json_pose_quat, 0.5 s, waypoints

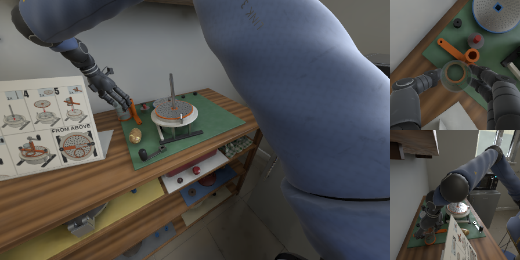R 804 240 87, 29 -18 -94, -53 -85 0, 51, tips 0 -36 176, 15 37 178, -15 37 177. Base. Camera 141 -17 387, 78 -16 -61, -20 -98 0
{"arm": {"position": [0.804, 0.240, 0.087], "rotation": [0.045, 0.947, -0.273, 0.165], "gripper": 0.051, "thumb": [0.000, -0.036, 0.176], "index": [0.015, 0.037, 0.178], "middle": [-0.015, 0.037, 0.177]}, "base": [0.000, 0.000, 0.000]}

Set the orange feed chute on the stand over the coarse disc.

{"arm": {"position": [0.805, 0.238, 0.087], "rotation": [0.044, 0.947, -0.273, 0.166], "gripper": 0.036, "thumb": [0.000, -0.012, 0.169], "index": [0.015, 0.018, 0.173], "middle": [-0.015, 0.018, 0.173]}}
